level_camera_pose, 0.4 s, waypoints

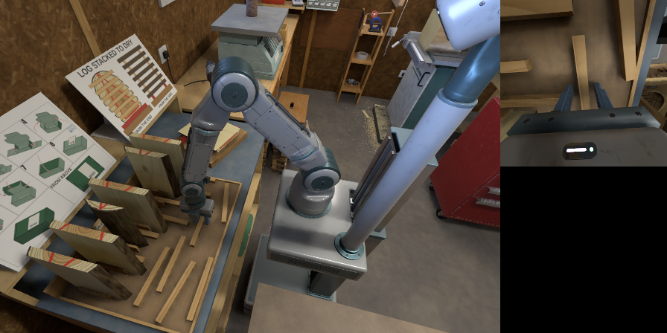R -170 816 475, 1 100 -1, 98 -1 -21, 40. Base. Camera 844, 1 73 68, 100 -2 0
R458704369501600499598499479040 B500500500

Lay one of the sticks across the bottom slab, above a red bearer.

R458704369501600499598499479000
